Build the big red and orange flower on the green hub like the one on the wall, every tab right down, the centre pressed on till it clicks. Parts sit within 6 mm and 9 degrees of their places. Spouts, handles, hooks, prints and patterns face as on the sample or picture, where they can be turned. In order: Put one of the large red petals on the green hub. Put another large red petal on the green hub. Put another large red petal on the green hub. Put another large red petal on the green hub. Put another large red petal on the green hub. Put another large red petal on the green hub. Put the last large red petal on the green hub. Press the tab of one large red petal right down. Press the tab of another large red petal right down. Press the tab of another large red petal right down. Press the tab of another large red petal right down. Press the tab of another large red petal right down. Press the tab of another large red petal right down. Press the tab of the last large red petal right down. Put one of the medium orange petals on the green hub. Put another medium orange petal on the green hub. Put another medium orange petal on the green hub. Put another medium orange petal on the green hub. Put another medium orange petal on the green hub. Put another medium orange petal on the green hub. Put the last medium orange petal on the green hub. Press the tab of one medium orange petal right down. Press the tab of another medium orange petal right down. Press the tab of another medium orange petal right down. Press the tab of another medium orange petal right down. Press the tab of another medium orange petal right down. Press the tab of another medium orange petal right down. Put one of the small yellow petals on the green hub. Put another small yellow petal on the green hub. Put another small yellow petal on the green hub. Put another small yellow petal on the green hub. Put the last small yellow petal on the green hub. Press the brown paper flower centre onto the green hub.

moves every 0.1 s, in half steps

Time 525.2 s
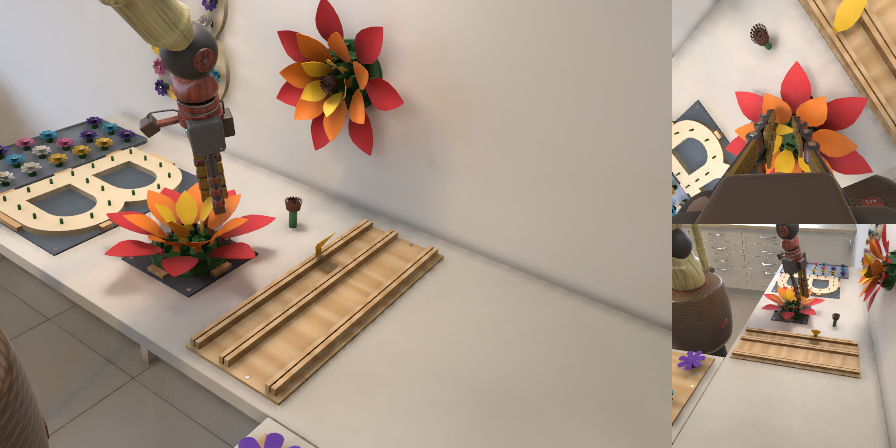C531 R455637495506598521535518408026e401499419

R499504497
R501506498499500502500
R501508498498500504500
R501508498498500504500
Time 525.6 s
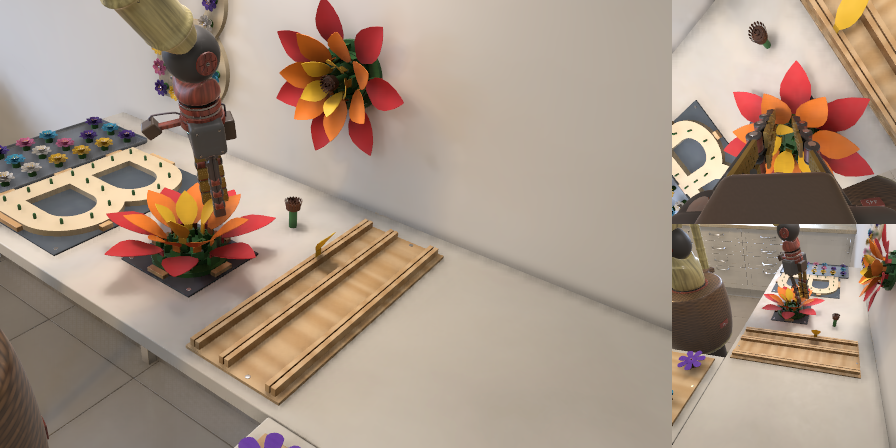C531 R455638495505598521535518408026e403500420

hold
hold
hold
hold
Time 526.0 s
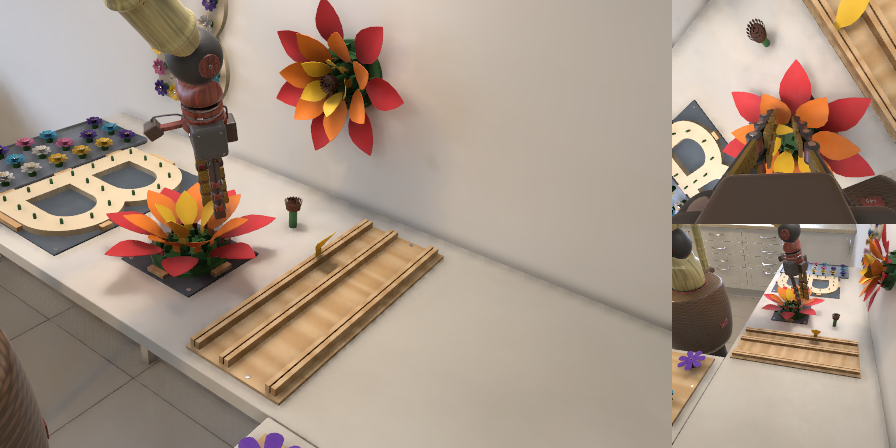C531 R455639495504598520535517408026e403500421

hold
R501500498
R501502498503498499500
R500506496
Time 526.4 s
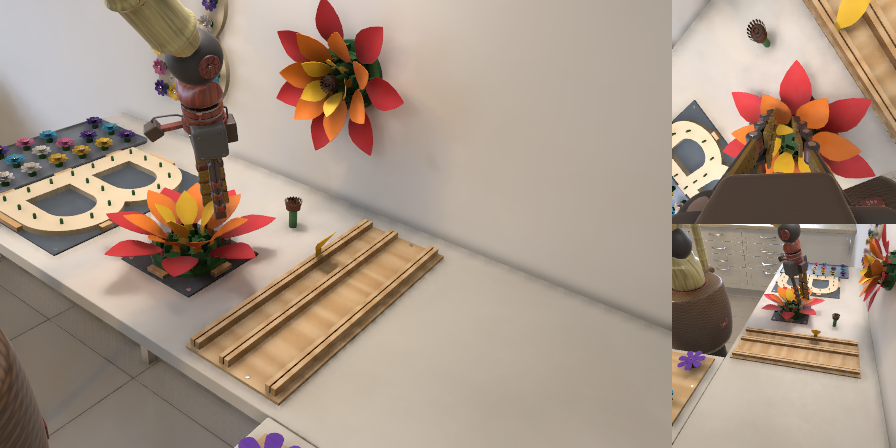C531 R455639496504598521536518408026e403500421

R498506495
R497508496
R499508497
R499510497
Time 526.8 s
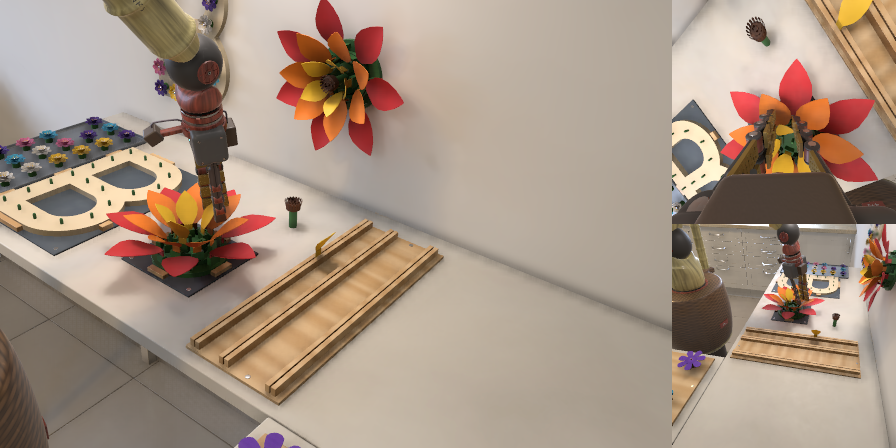C531 R455641495505598521536518408026e404501421

R500510496
hold
hold
hold
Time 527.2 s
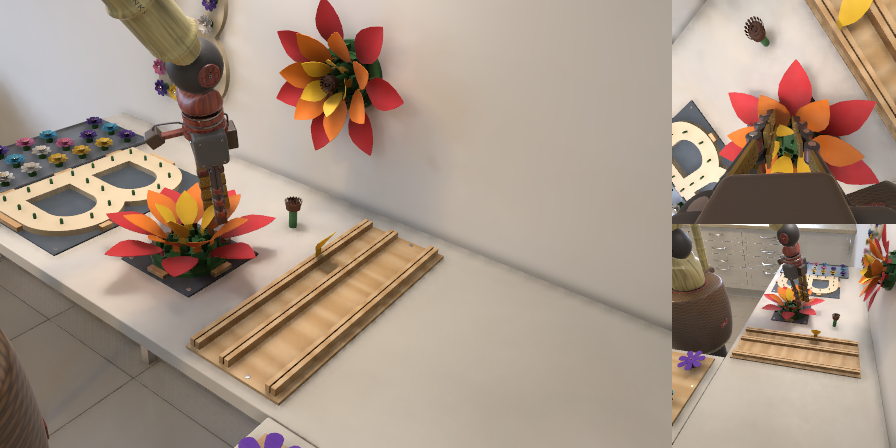C531 R455642495505598522536519408026e404501422

hold
hold
R497502496500500500515
hold
hold
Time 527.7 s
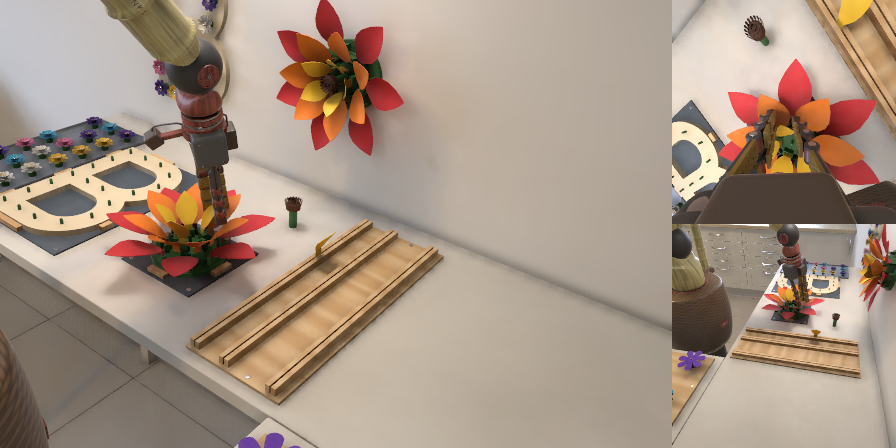C531 R455642495505598521536518408026e404501422

R499500497
hold
hold
hold
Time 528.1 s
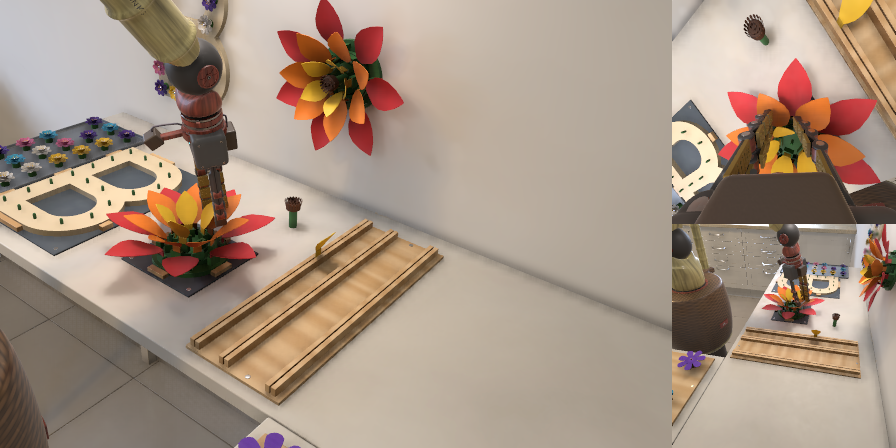C531 R455642495505598521536518408040e404502422

hold
hold
hold
R499478493
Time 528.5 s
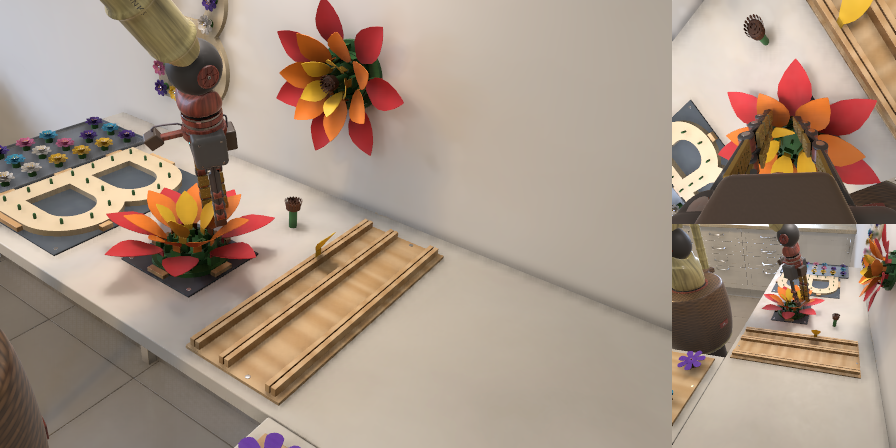C531 R455642495505598521536518408040e404502422

R502454487500502500500
R519436487500516500500
R543434485500534500500
R577454483498556499500
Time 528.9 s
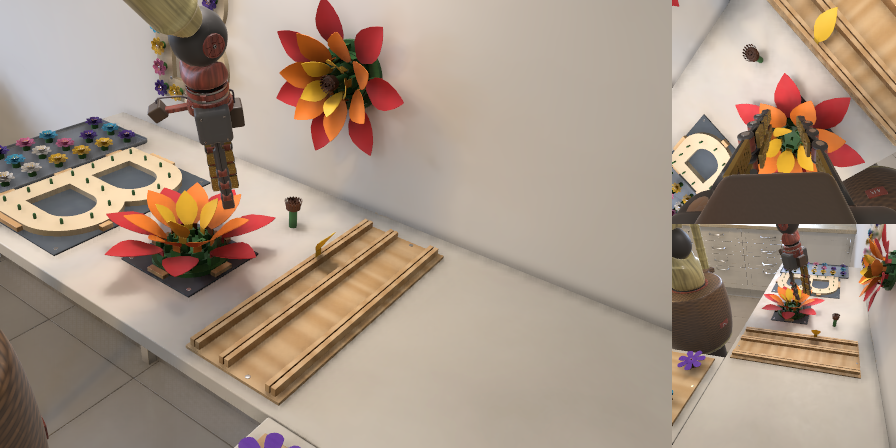C531 R461630493509598520519518403041e401497417

R601480479496576498500
R610494477496584498500
R612496478496586498500
R609498476496586500500
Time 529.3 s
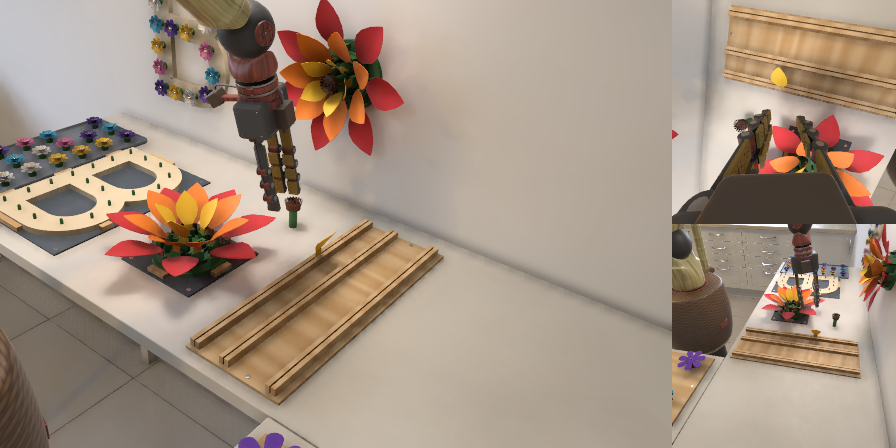C531 R485629488518598508458515410041e410500420

R602504475496580500500
R584516478496564498500
R559528484496546498500
R533532491499526497500
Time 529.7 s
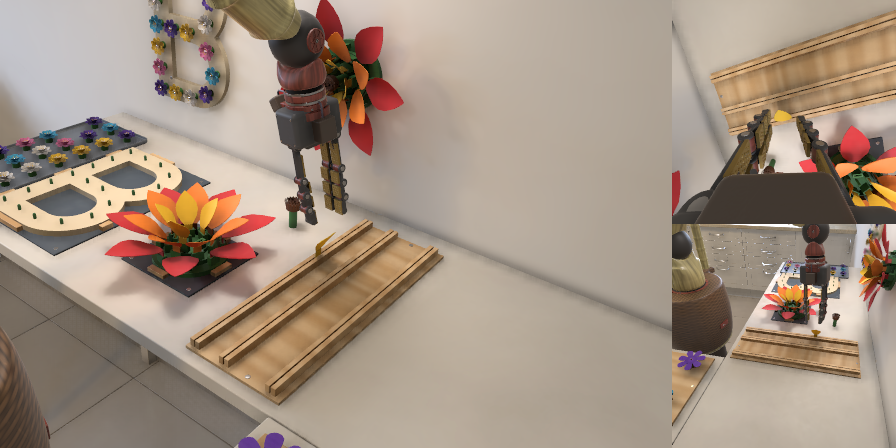C531 R502633485518598497424512436041e421508427

R512530497
R502518496
hold
R499498497
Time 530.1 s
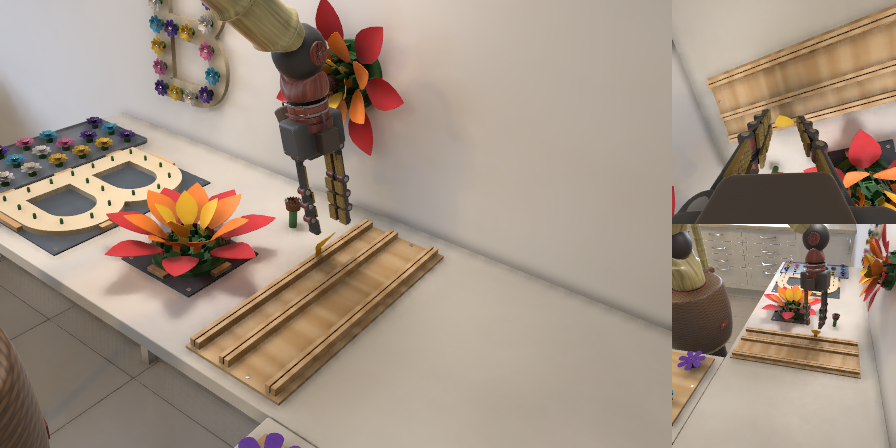C531 R503637484519598497423513437041e424510428

hold
hold
hold
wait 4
R501510498
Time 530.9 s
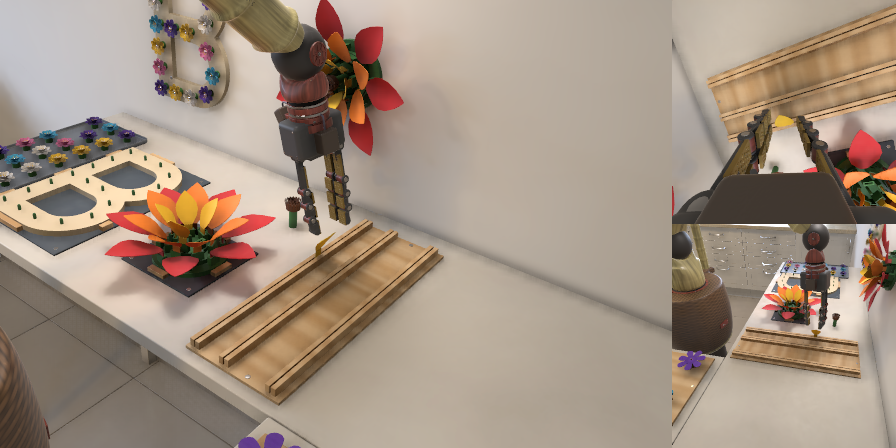C531 R503637485519598497423513437041e424510428

R505522498
R506528496
R506526496
R504524497
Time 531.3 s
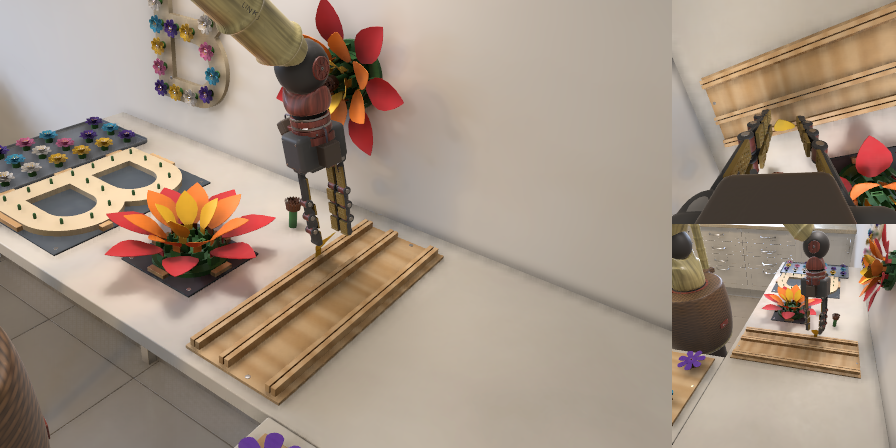C531 R504643485519598497423513437041e426514430

R504518497
R504508497
hold
hold
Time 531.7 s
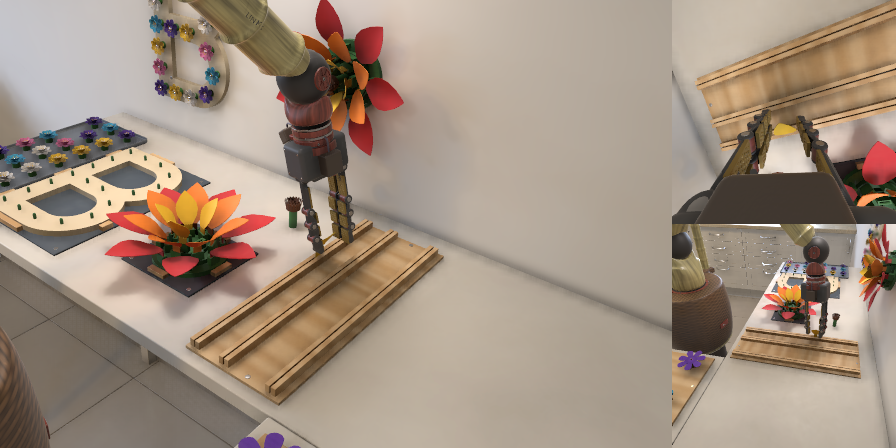C531 R504646485519598497423513437041e427515431

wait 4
R499498497500500500484
hold
hold
R499496497
hold
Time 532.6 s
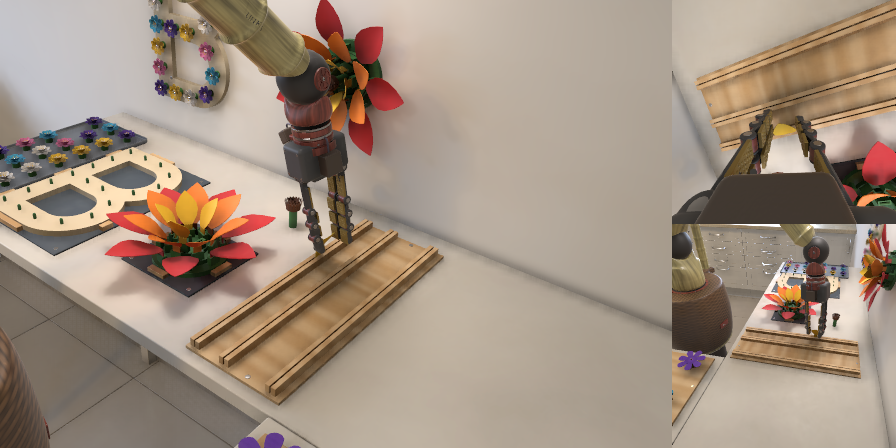C531 R504646485519598497423513437035e427515431

hold
hold
hold
hold
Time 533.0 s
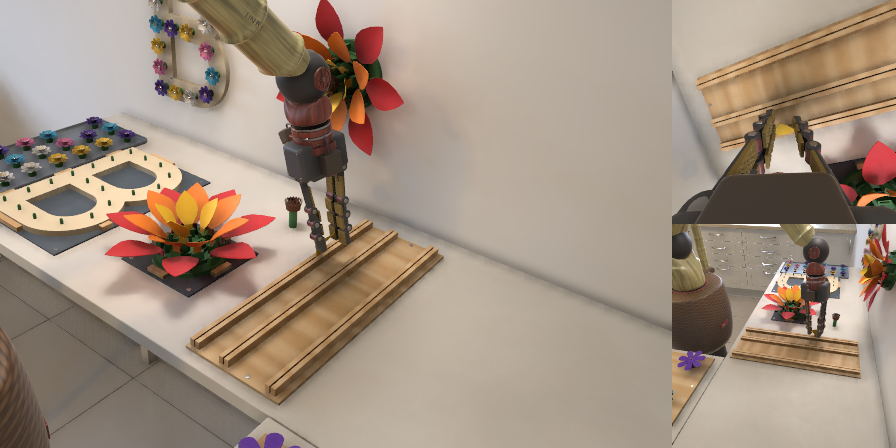C531 R504646485519598497423513437028e427515431

hold
hold
hold
R497478496
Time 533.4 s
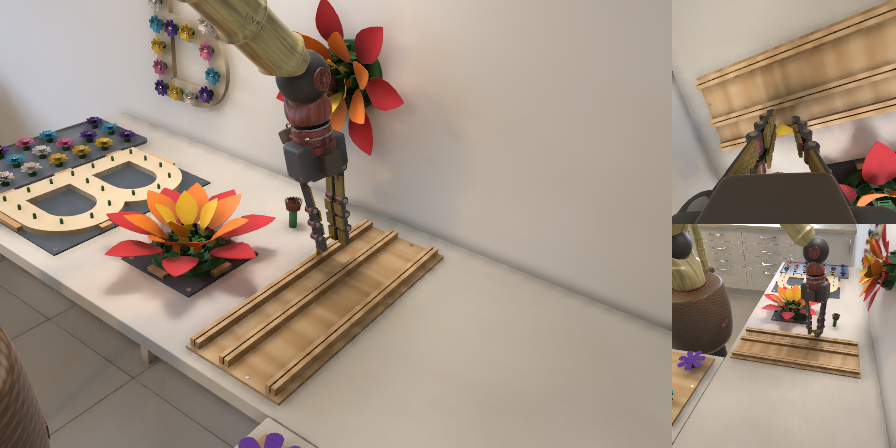C531 R504646484519598497423513437026e427515431

R493456497
R475434497
R458424496
R441420494502498501500
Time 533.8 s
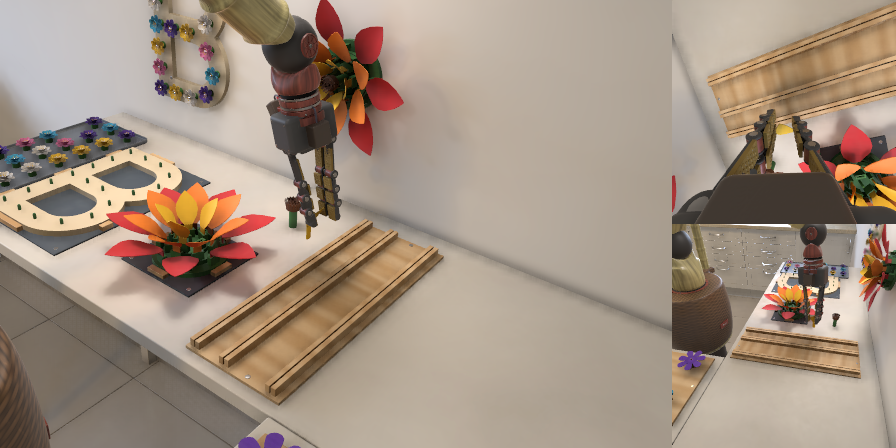C531 R498632484520598497424514437026e421508427

R429426495
R418440495502500501500
R408458494502500501500
R402482491502498501500
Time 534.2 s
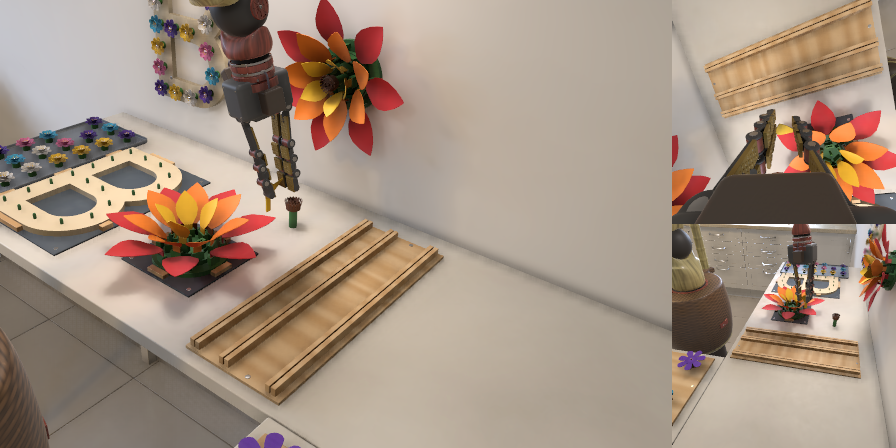C531 R479621483520598499424515436026e406498419

R400502492
R404520492501498503500
R410532493
R426538494502498501500
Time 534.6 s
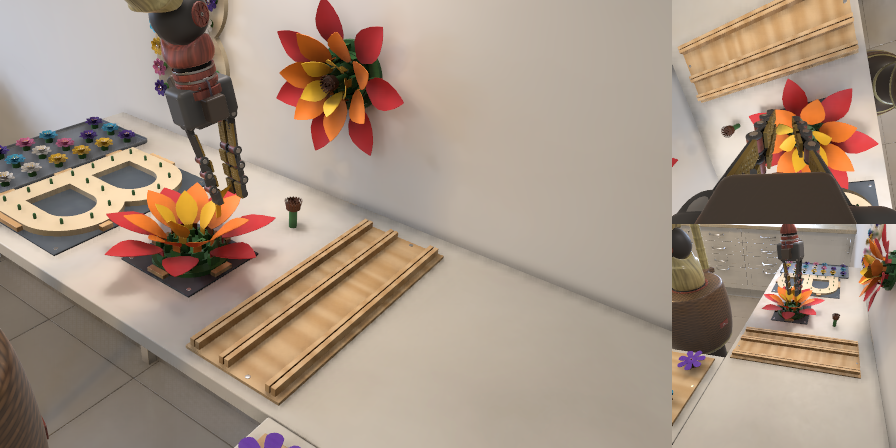C531 R459626482520598500425516435026e396495414

R443536495
R465532494
R482526496501500503500
R493516497
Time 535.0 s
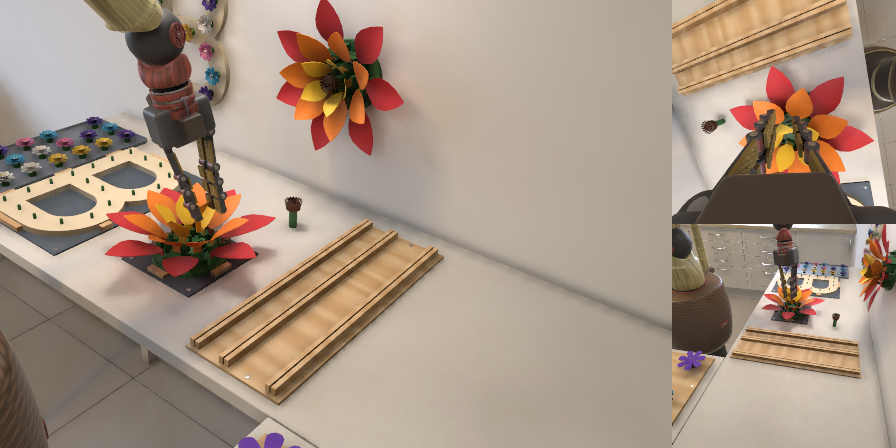C531 R452633482520598501425516435026e394496415

R497504496
hold
hold
hold
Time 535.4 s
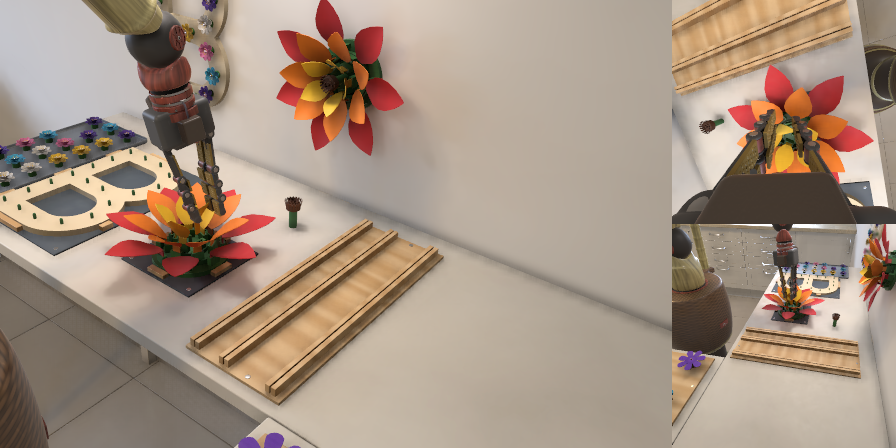C531 R452633481520598501425516435026e395496415

hold
hold
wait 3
R499500497497500496500
R499502497493502492500
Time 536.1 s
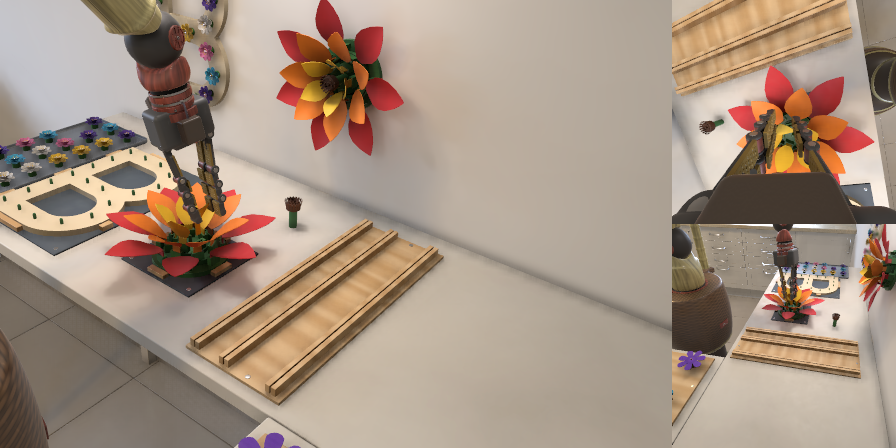C531 R452634481521598499426516435026e395496416

R499506497
R501506498
R502504496
R500502496
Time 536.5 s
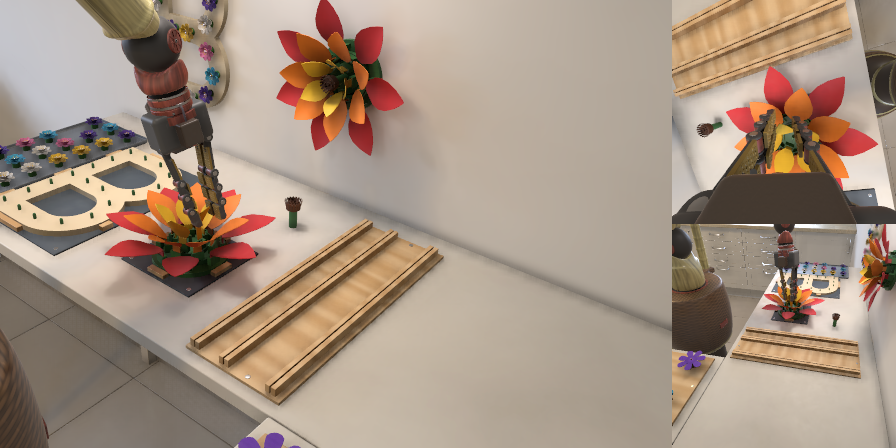C531 R452635482523597497425516435026e395497418

R499504497
R498504499
R501504498
R502504496502500501500
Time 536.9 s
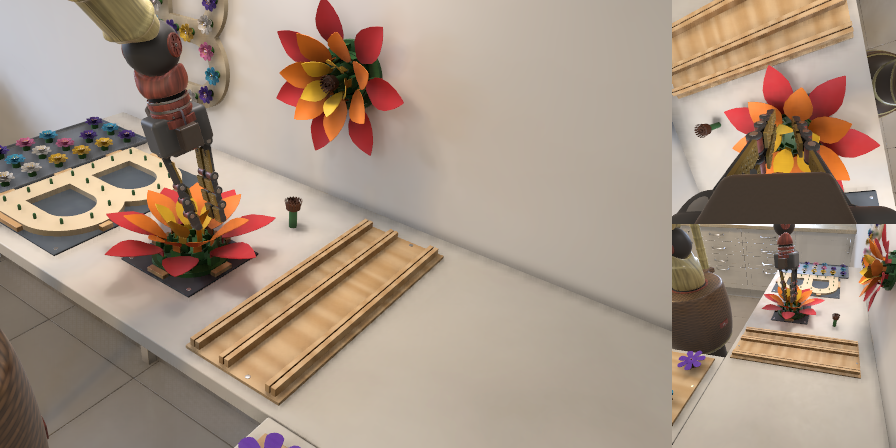C531 R452637482523597498425516435025e395498418

R502506496503500504500
R502506496
R502504496
Re501508498
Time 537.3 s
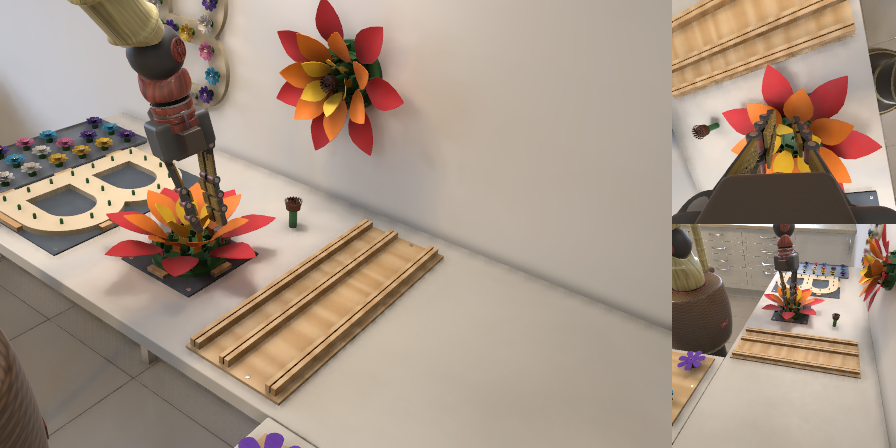C531 R453638481521598499425515435025e396498419

hold
hold
hold
R500500496
R498502495501500498500
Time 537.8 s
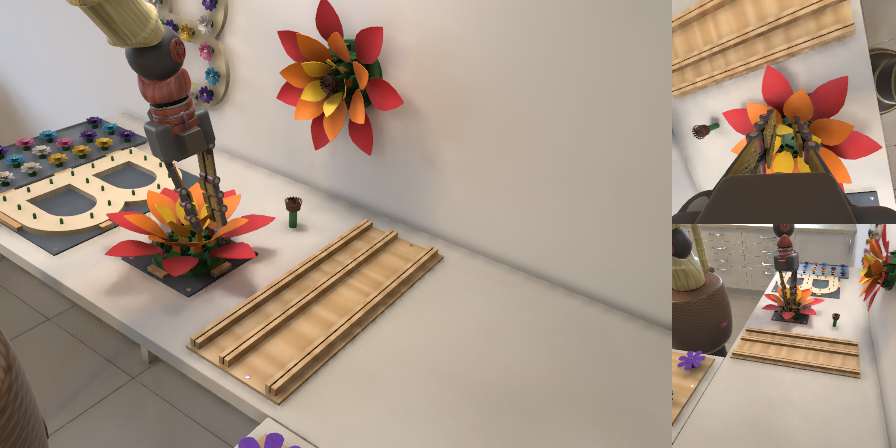C531 R453638481522598499425516435025e396499418

R497506496
R499506497
R501508498
R499508497
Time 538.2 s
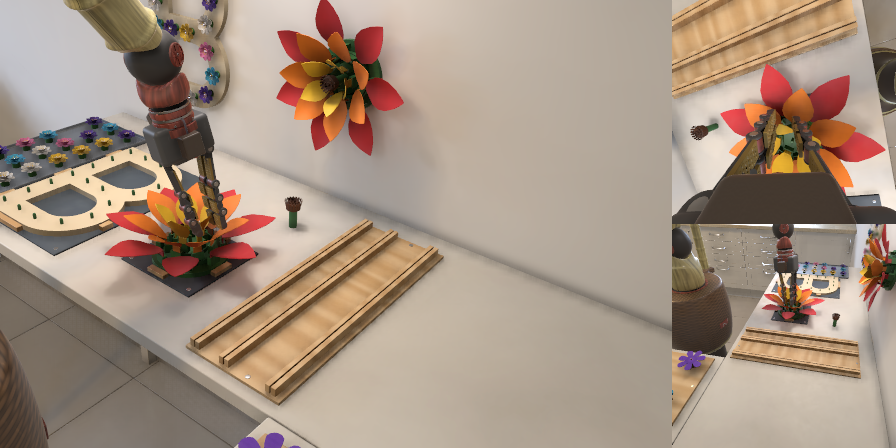C531 R453640481522597499425517436025e396499419

R499508497
R499508497
hold
hold
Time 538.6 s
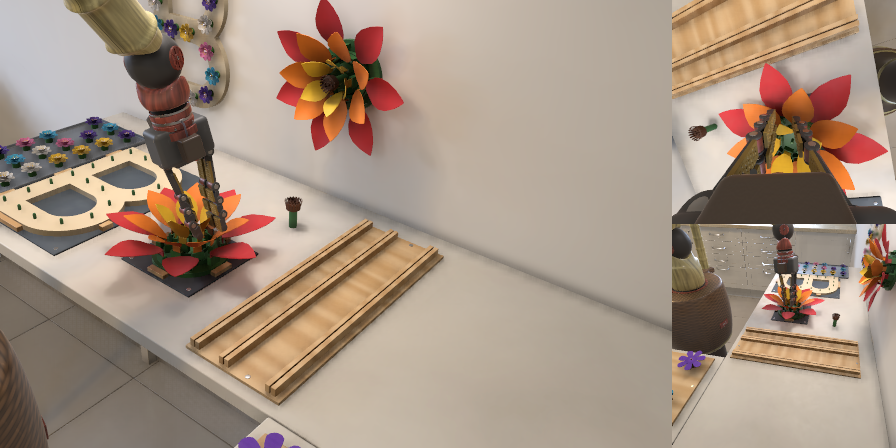C531 R453641481522597499425517436026e396500420

hold
hold
hold
R500500496500500500515
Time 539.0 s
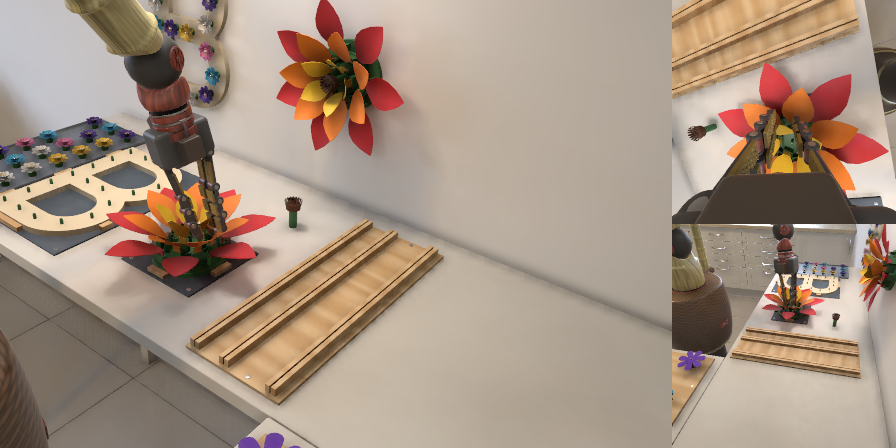C531 R453641481522597499425516436025e397500420

hold
hold
hold
hold
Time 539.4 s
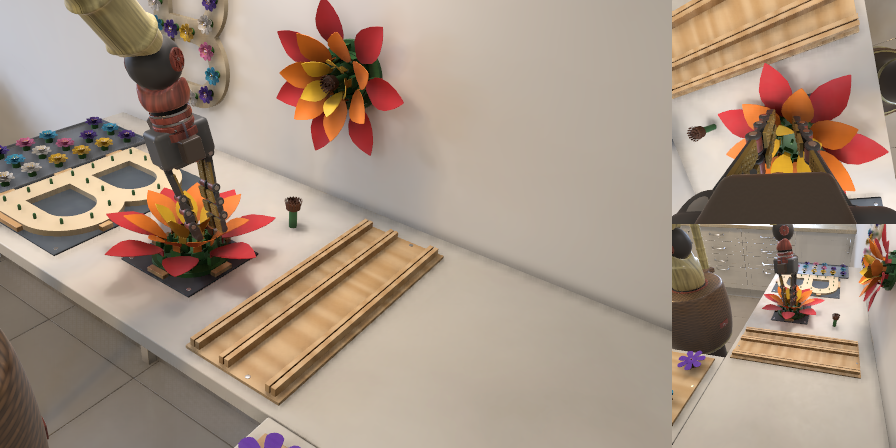C531 R453642481522597499425516436027e397500420

hold
R499498497
hold
hold
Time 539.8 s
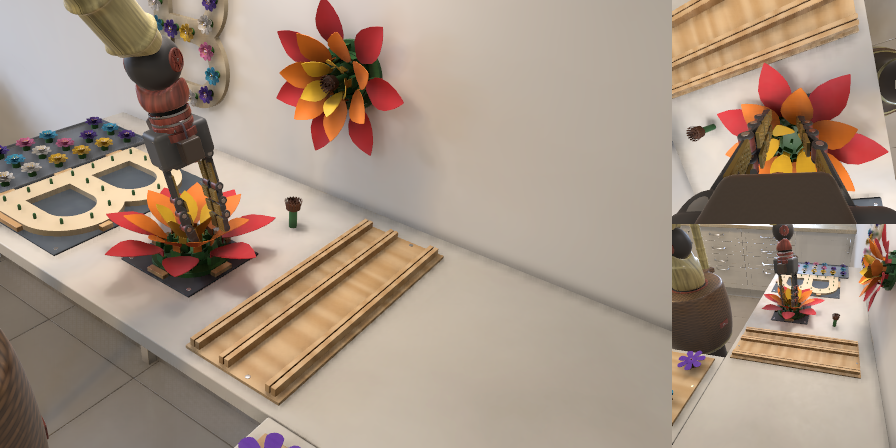C531 R452642481522597499425516436040e397500420

hold
R498476499500498500505
R497452505499492502500
R517434526497474501500
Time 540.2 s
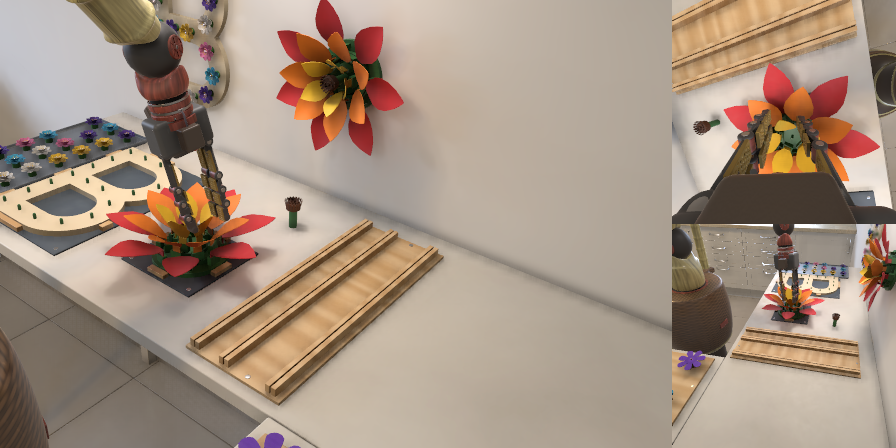C531 R452636483522598499429516432041e395498418

R540430550495454502500
R559440568490438502500
R568456576488428501500
R570476582488422501500
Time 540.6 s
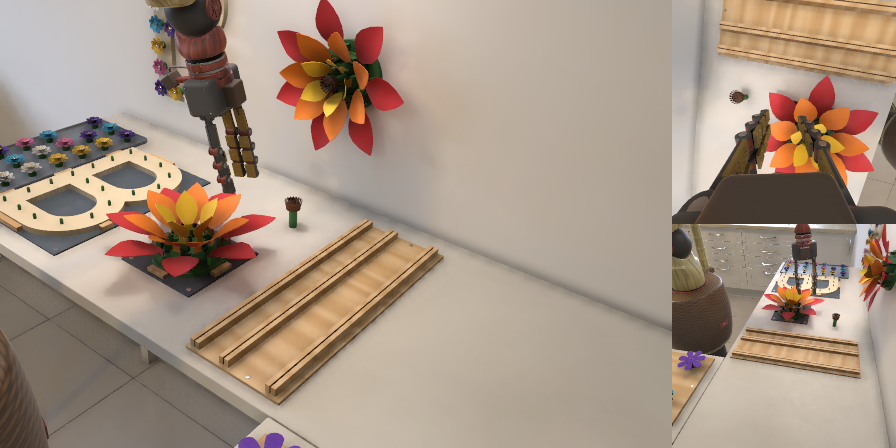C531 R465625498520598503469509405046e400498423

R572496583489420499500
R568522576493422497500
R562540569494430495500
R550550557494442493500
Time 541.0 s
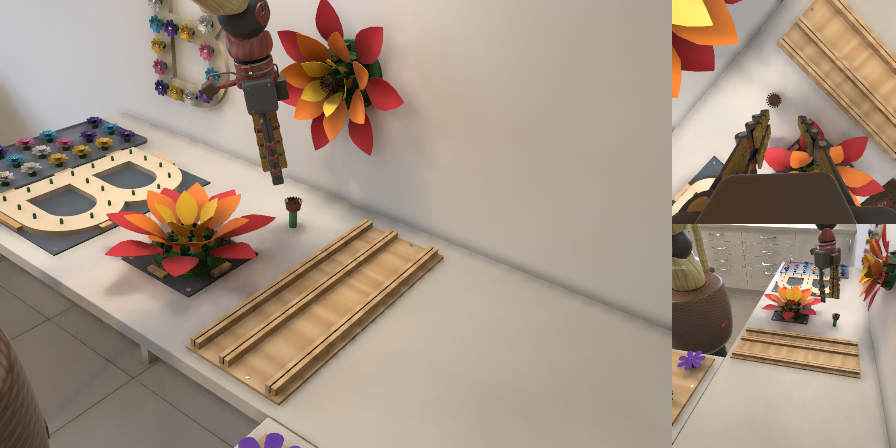C531 R480631515518598506523501403046e412508436

R539550543498456495500
R526542525500472496500
R515530511502486496500
R504516502
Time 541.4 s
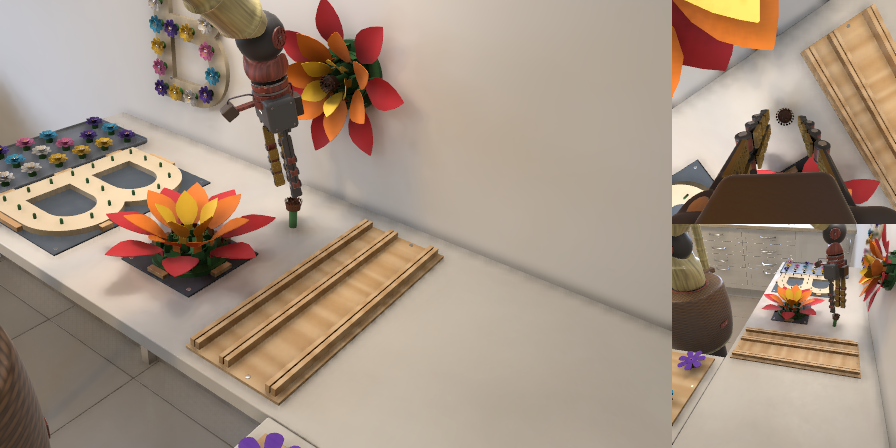C531 R485640521519598508541500409046e418516443

R501504498
R499498497500500500500
hold
R501496498
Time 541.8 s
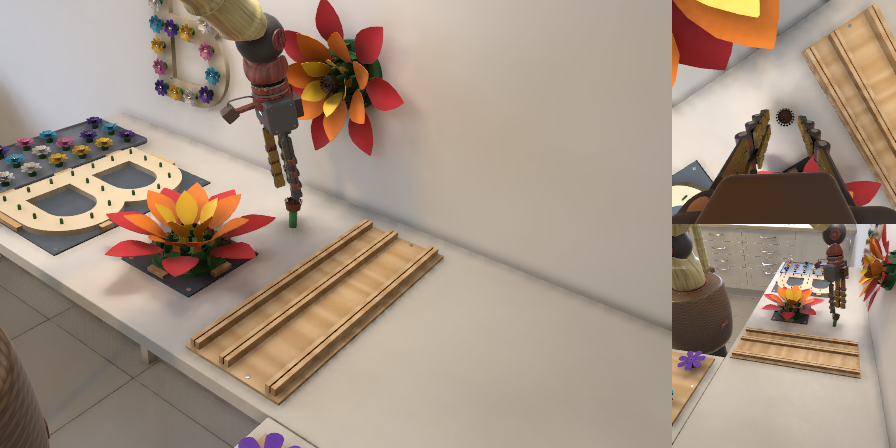C531 R485640521519598508541500409046e418516444

hold
hold
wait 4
R500510496
R501524494
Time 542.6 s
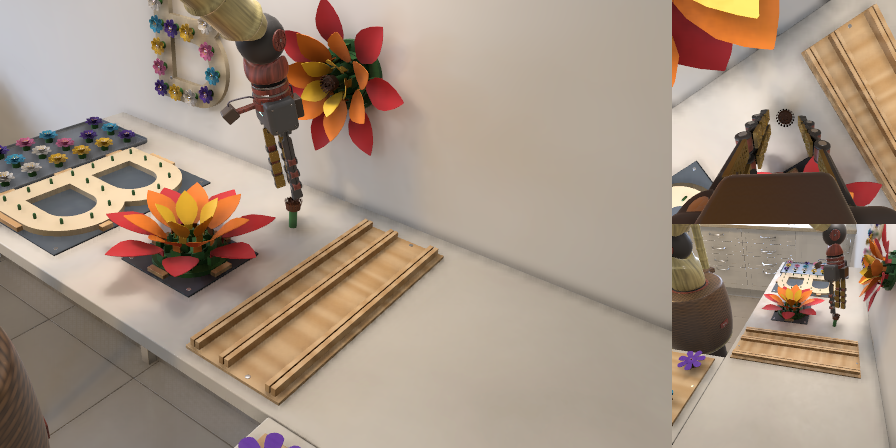C531 R485641521519598508541500409046e418517444

R503526495
R504518497
R503508499
R499502497
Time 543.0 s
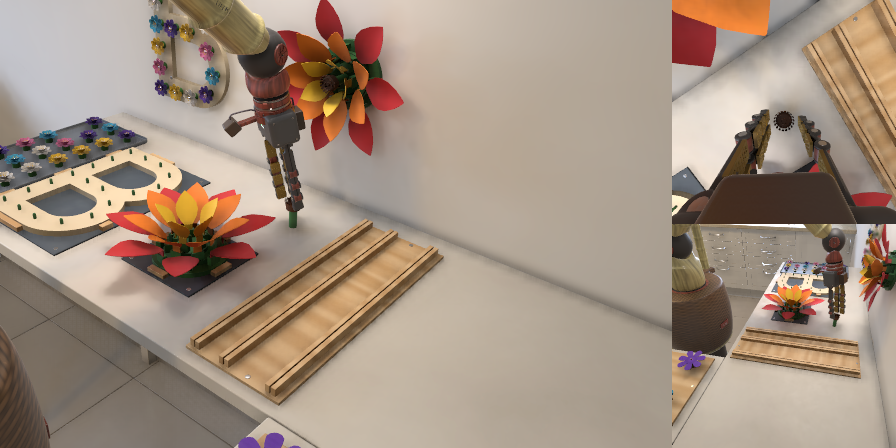C531 R486646521519598508541500409046e420519445

hold
hold
hold
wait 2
R501496498500500500479
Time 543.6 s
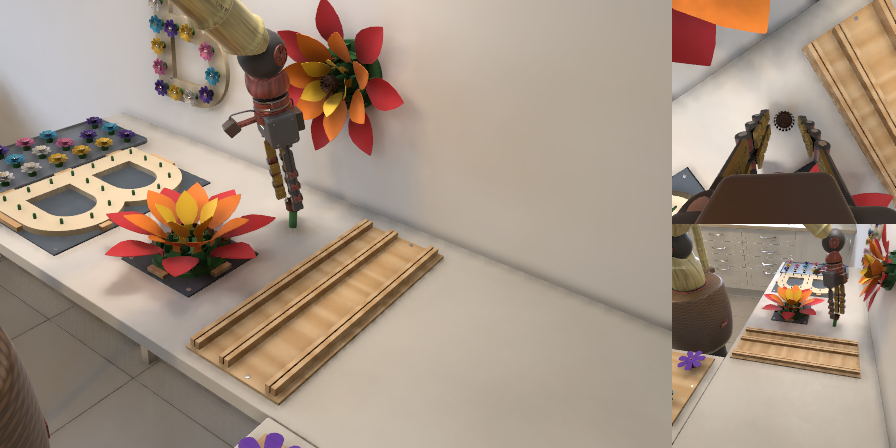C531 R486647521519598508541500409046e420519445

hold
hold
hold
hold
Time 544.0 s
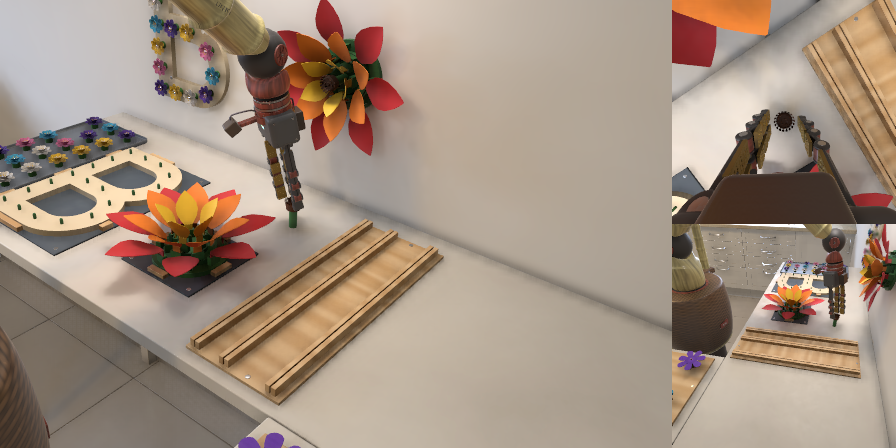C531 R486647521519598508541500409042e420519445

hold
hold
hold
hold
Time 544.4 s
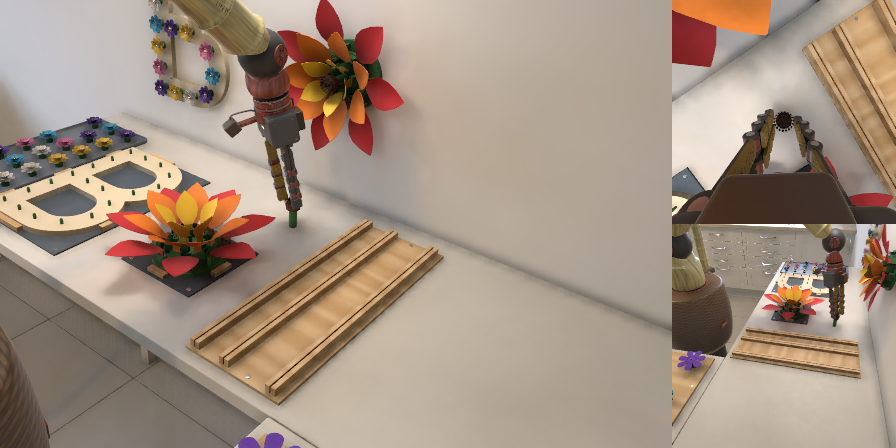C531 R486647521519598508541500409031e420519445

R500496496500500500493
hold
hold
hold
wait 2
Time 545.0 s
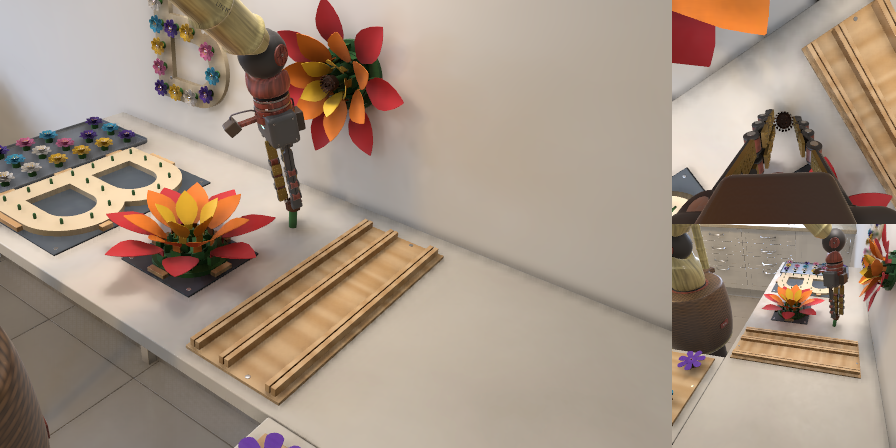C531 R486647521519598508541499409030e420519445

R499484497
R499470497
R499464497
R499470497
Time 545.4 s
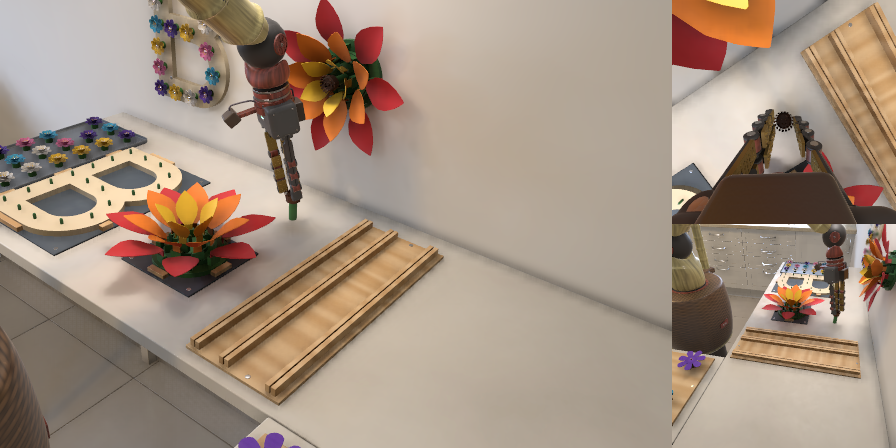C531 R486641521519598508541500409030e419517444

R501482498
R501492498
hold
hold
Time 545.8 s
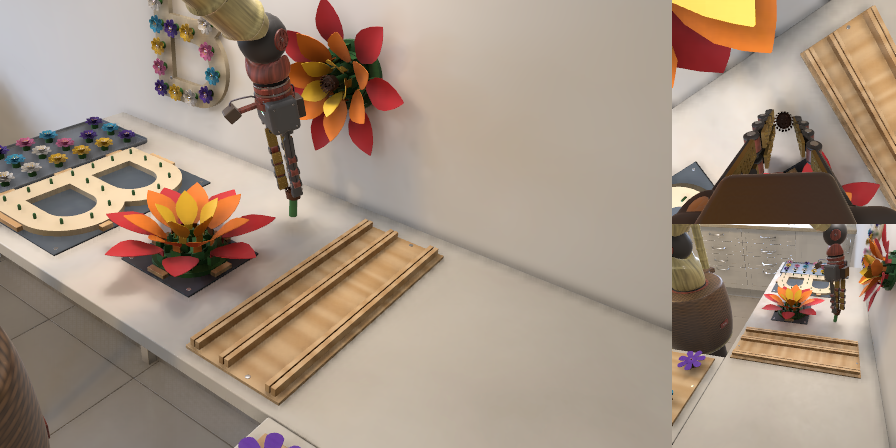C531 R486640521519598508541499409030e419517444

hold
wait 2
R491478491
R480458482
R466434473503500499500
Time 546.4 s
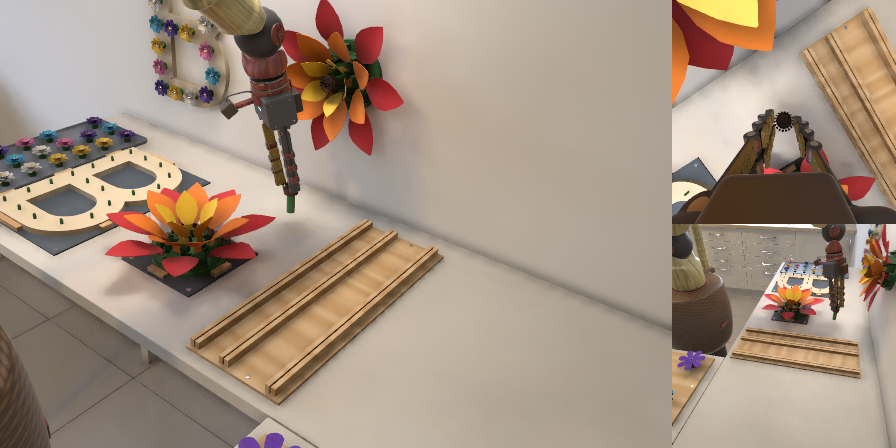C531 R484636520519598508541500409030e416513441

R455424463
R445420456
R439426451
R429446444499500502500
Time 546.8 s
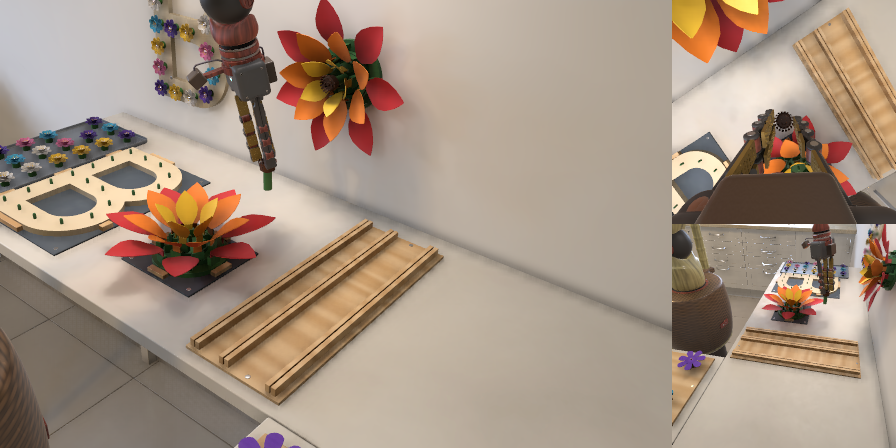C531 R472620511520598510541501409030e405501429

R419468437
R414490433
R414504433499500502500
R417520436
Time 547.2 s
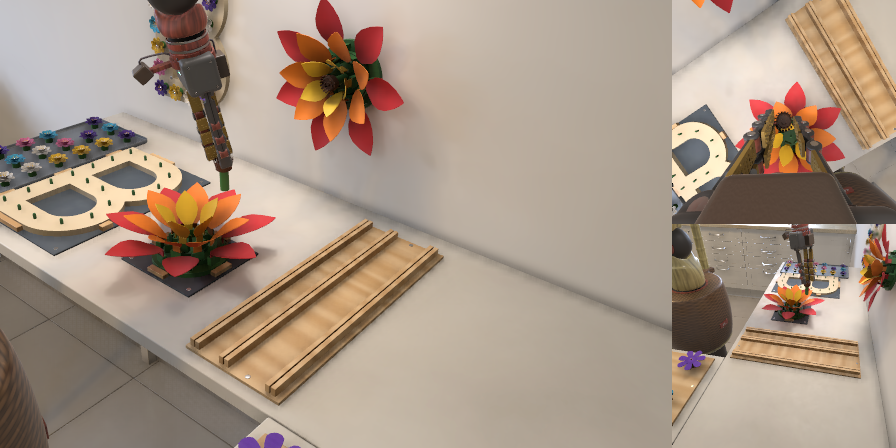C531 R454617497520597510541501409030e393493415

R424530440
R449546458499500502500
R476556480
R493552492
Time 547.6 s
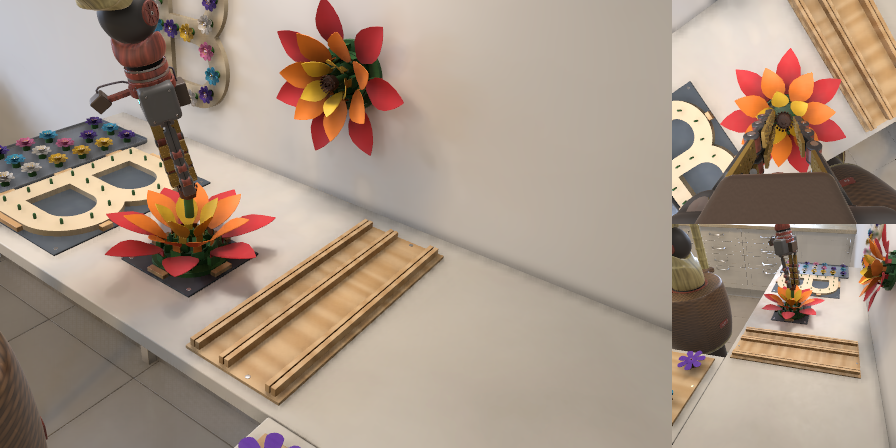C531 R443625489520598510541501409030e389493412

R499536497
R497518496
hold
hold
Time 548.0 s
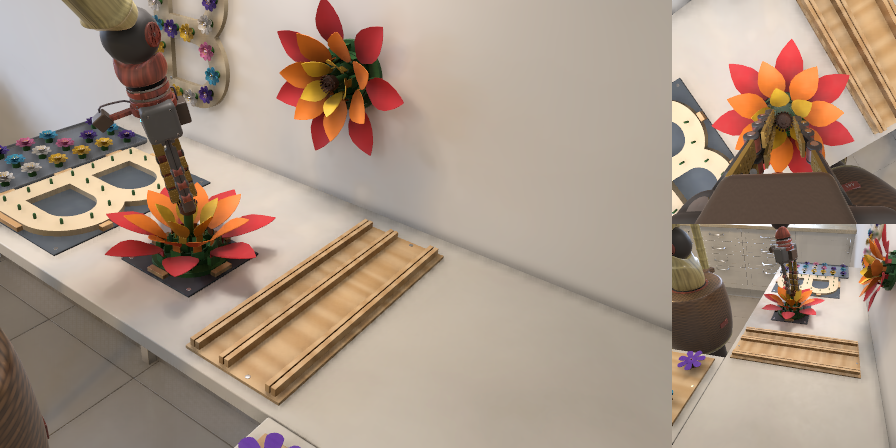C531 R443633489519598509541501409030e391495414

R502496496
hold
hold
hold
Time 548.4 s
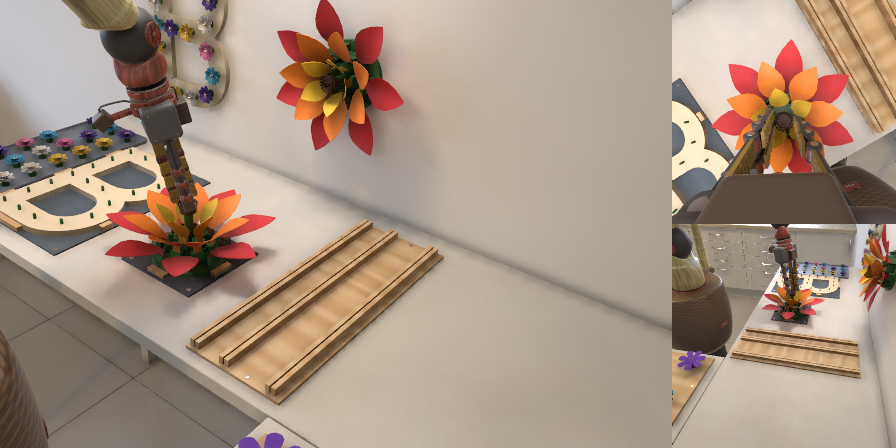C531 R443633489519598510541501409031e391495414

hold
hold
R499496497
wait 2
R499500497
R499504497503498499500
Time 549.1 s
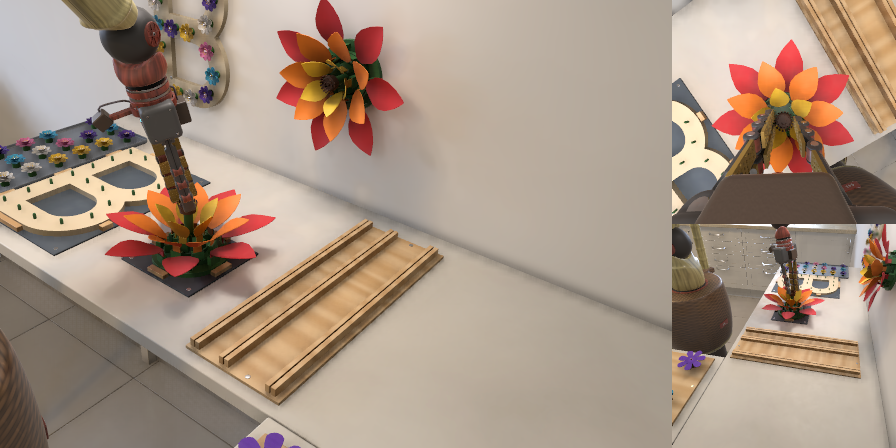C531 R443633489519598510541501409031e391495414

R499506497
R499506497
R499506497
R499506497
